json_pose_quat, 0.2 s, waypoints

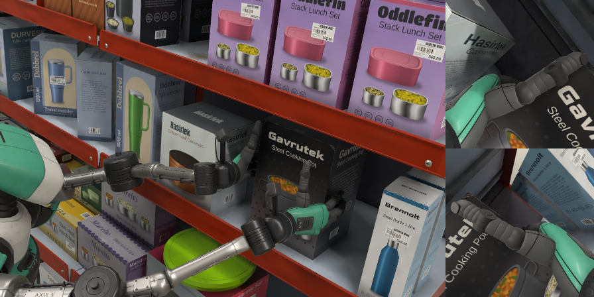R 813 -42 1265, 27 96 1, 96 -27 2, 74, tips 123 19 41, 24 107 124, 4 109 126, -12 104 123, -29 103 103. L 742 68 1280, 99 6 -8, 7 -99 9, 80, tips 123 -19 41, 22 -110 122, 4 -116 124, -13 -113 120, -29 -104 102. Camera 481 -1069 1832, 9 91 -41, 99 -6 10
{"right": {"position": [0.813, -0.042, 1.265], "rotation": [0.425, -0.555, -0.432, -0.570], "gripper": 0.074, "thumb": [0.123, 0.019, 0.041], "index": [0.024, 0.107, 0.124], "middle": [0.004, 0.109, 0.126], "ring": [-0.012, 0.104, 0.123], "little": [-0.029, 0.103, 0.103]}, "left": {"position": [0.742, 0.068, 1.280], "rotation": [0.009, 0.734, 0.053, 0.676], "gripper": 0.080, "thumb": [0.123, -0.019, 0.041], "index": [0.022, -0.110, 0.122], "middle": [0.004, -0.116, 0.124], "ring": [-0.013, -0.113, 0.120], "little": [-0.029, -0.104, 0.102]}}

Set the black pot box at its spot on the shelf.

{"right": {"position": [0.812, -0.034, 1.269], "rotation": [0.428, -0.543, -0.439, -0.574], "gripper": 0.073, "thumb": [0.124, 0.019, 0.041], "middle": [0.004, 0.108, 0.126], "little": [-0.028, 0.104, 0.102]}, "left": {"position": [0.750, 0.067, 1.284], "rotation": [0.023, 0.732, 0.037, 0.680], "index": [0.022, -0.114, 0.120], "ring": [-0.013, -0.112, 0.120], "little": [-0.028, -0.105, 0.102]}}
